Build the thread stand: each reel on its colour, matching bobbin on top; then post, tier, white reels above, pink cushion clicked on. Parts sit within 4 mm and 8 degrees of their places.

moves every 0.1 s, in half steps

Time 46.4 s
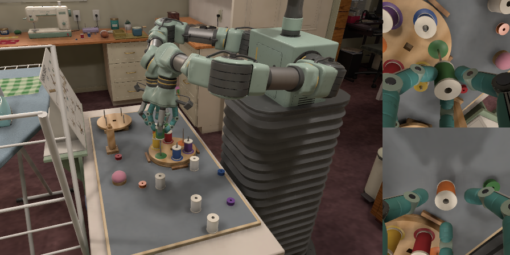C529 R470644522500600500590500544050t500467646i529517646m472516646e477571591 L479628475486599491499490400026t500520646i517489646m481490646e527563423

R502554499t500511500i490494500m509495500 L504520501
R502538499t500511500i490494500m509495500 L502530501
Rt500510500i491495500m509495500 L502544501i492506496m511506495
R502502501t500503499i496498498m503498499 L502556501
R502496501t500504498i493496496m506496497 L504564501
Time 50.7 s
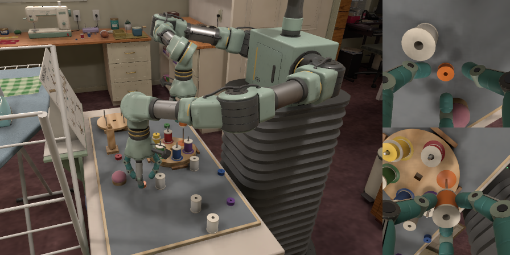C529 R497628497500600500590500544026t500479646i519510646m482510645e477562564 L468651440500600500504500400043t500530647i525485647m474485647e532580414

R501512502 L503530503t500487500i490506500m511506500
R501522502 L503534503t500487500i490506500m511506500
R501532502 L502522501t500494500i491506500m505503500
R504546501 L502506501t500497500i495503500m503502500
R504558501 L504498501t500496498i497502498m504503498
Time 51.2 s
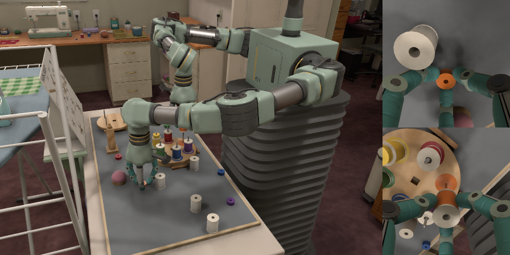C529 R497635498500600500590500544026t500479646i519510646m482510645e476566564 L468656441500600500504500400021t500517648i516491648m483490648e532583414

R502566501 Lt500492496i493504495m509505495
R499564502 Lt500489494i489506493m514508492
R501552502 Li488507493
R503536503
R504518501 Lt500491496
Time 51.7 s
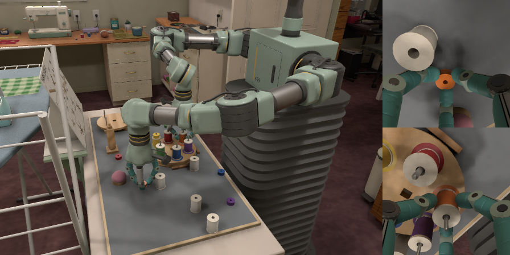C529 R497647498500600500590500544026t500479646i519510646m482510645e476574563 L468656441500600500504500400018t500516646i515491646m485491646e532583414

R502506501t500506497i494494497m504497498
hold
Rt500507497i493493496m506497497
Ri492493496m507496497
Rt500508497i491492495m509495496
Rt500504499i495496498m504497499 L503486503
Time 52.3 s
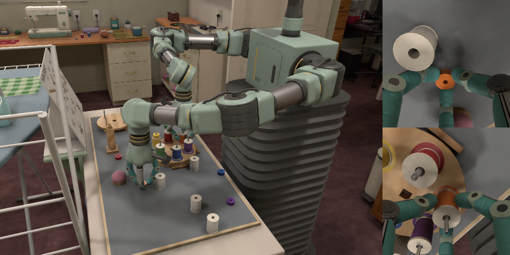C529 R497647497500600500590500544025t500479645i518510646m482510645e476575563 L468656441500600500504500400018t500516646i515491646m485491646e532583414

R501496502t500499500i500500501m499500500 L503464503
Rt500499500i501501500m498501500 L509440513500502500500
Rt500497500i502502500m497502500 L517422529500506500500
R502484501t500497500i503502500m497502500 L529420555500512500500
R504462501t500495500i505503500m496502500 L542426579500514500500i487506494
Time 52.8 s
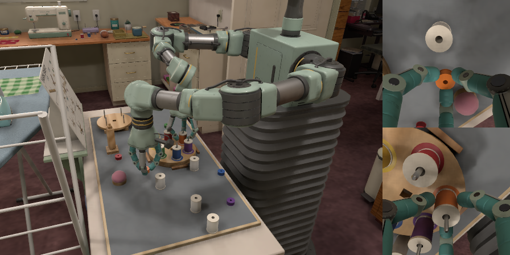C529 R497646498500600500590500544033t500475646i521512646m479512646e476575563 L471644446500600500499500400018t500516646i515491646m485491646e533575413

R501432504t500495500m496502500 L552438596500516500500
R499410510500502500500m497502500 L557450606500516500500
R488416532502504501500t500498501m498502501 L561456609500516500500
R475446564500508500500i501501501 L560460611500516500500
R461490593500510500500 L560460611501516498500
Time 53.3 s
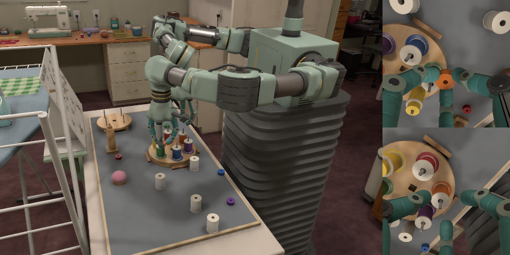C529 R495632502500600500591500542042t500471647i525514646m475515646e476565569 L481634466499600500489500401018t500516646i515491646m485491646e531568416

R455526610500512500500i501501500 L560460613501516498500
R451548616500512500500 L560460613501516498500
R454558614500512500500 L560462611500516500500
R455562610502512501500 L556480601500516500500
R459562603502512501500 L548504585500514500500m513506494
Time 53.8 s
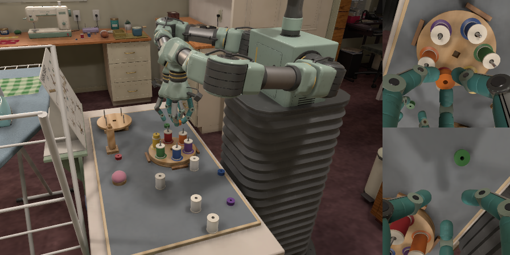C529 R484643528500600500594500533043t500471647i526515646m475515646e478571594 L494627491500600499476499403018t500516646i515491646m485491646e525564427

R465558586502510501500 L536526561
R476550562 L522538535502506501500
R485536535 L511534513
L506520502
hold
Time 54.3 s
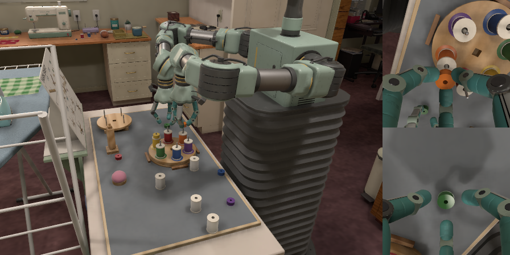C529 R479651538500600500596500530043t500471647i526515646m475515646e481577606 L497633498500600500473500404018t500516646i515491646m485491647e521568432

hold
L502498499
R504498501
hold
hold
R505498497 L503498497
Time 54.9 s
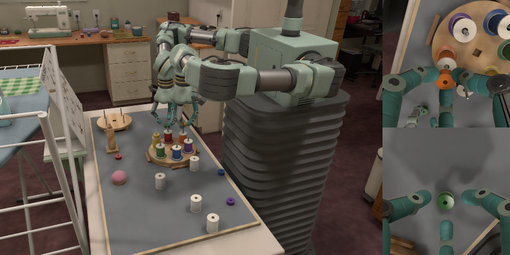C529 R479652538500600500596500530043t500471647i526515646m475515646e482577607 L497634498500600500473500404018t500516646i515491646m485491647e521569432

R505496495 L503498495
hold
hold
hold
hold
R502516499t500509500i493496500m507496500 L502502501
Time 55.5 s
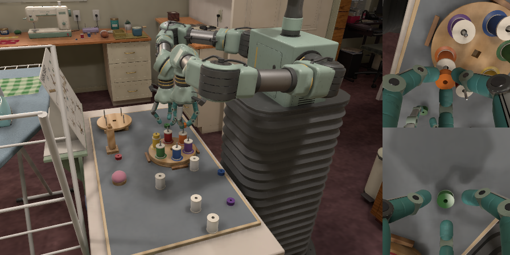C529 R479651538500600500596500530042t500471647i526515646m475515647e481577606 L497634497500600500473500404018t500516646i515491646m485491647e522569431

R502532499t500513500i490494500m510494500 L502506501
R502536499t500513500i490494500m510494500 L502510501
R501522498t500506500i490494500m509494500 L502512499
R502506499t500505500i496498500m505497500 L502518499
R504500501t500503499i497498498m504497498 L502524499
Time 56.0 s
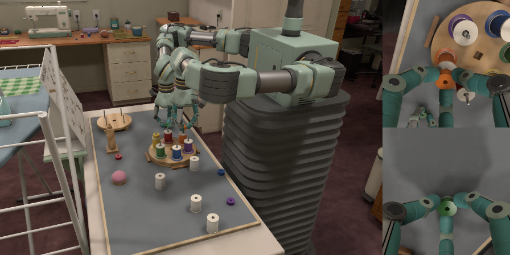C529 R479656538500600500596500530020t500483648i517509648m484509648e481579606 L498636497500600500473500404018t500516646i515491646m485491647e521570432

Rt500507496i492497495m508495495 L502526499
Rt500511494i487494492m512492492 L502524499
Rm512493493 L502514499
Rt500509496i488494494
Li487505493m513507493
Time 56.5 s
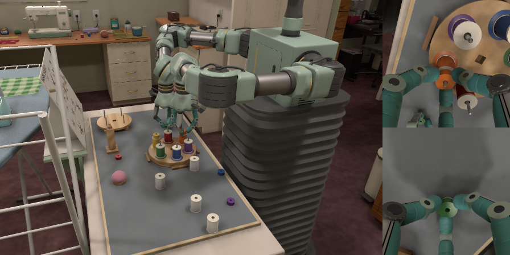C529 R479656538500600500596500530018t500485646i516509646m484509646e481580606 L497640497499600500473500404018t500516646i515491646m485491646e521573432

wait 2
L502498499t500493497i490504495m510505495
L502496499t500498499i497502499m504502499
Lt500501500i501500500m499500500
R502494499 L502494499t500502500i502499500m498499500
R503474497 L504478499t500503500i502498500m497498500
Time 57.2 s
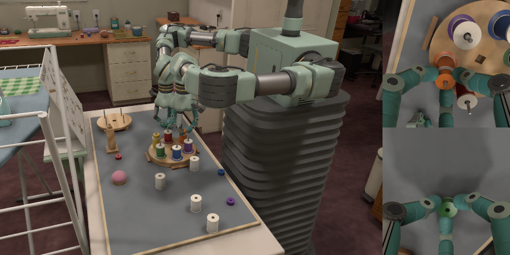C529 R479656538500600500596500530018t500485646i516509646m484509646e481580606 L497640497500600500473500404021t500517646i517490646m484490647e521573432

R503448490500502500500 L505458497t500504500i503498500m497498500
R502422468 L516440486t500511500i508495500m492495500
R501410440500506500500 L529436468i507496500m493496500
R501418407500508500500 L548460444
R501430383500510500500 L563492425501502498500t500503500
